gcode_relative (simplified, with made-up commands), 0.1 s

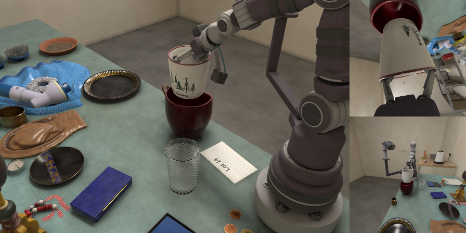R 235 -248 219, 44 -58 -69, 79 61 0, 63. Camera 231 424 550, 4 -80 -60, -100 -4 -1

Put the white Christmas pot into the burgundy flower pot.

G91 G1 X0.0 Y-0.2 Z-17.0 A0.0 B0.0 C0.0 S72.2
